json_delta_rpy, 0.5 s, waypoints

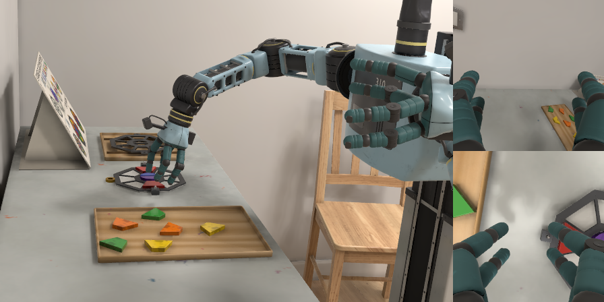R 489 -345 68, 31 6 -95, 19 -98 0, 46, tips 19 -31 131, 19 31 131, -19 32 131, -19 -33 131. L 371 424 427, 89 -46 -7, -41 -85 34, 112, tips 19 66 131, 19 -66 131, -19 -66 131, -19 66 131. Base. Camera 749 1158 585, -26 -92 -28, -96 25 7

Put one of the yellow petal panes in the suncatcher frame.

{"right": {"position": {"x": -62.2, "y": 203.8, "z": -3.4}, "rotation": {"roll": 0.5, "pitch": -0.7, "yaw": 24.0}, "thumb": {"thumb_x": 0.0, "thumb_y": -0.6, "thumb_z": 0.0}, "index": {"index_x": 0.0, "index_y": 0.8, "index_z": 0.0}, "middle": {"middle_x": 0.0, "middle_y": -0.5, "middle_z": 0.0}, "ring": {"ring_x": 0.0, "ring_y": 1.3, "ring_z": -0.1}}, "left": {"position": {"x": 0.0, "y": 0.4, "z": -0.1}, "rotation": {"roll": 0.0, "pitch": -0.1, "yaw": 0.0}}, "base": {"forward": 0.0, "left": -0.1, "turn_left": 0.0}}
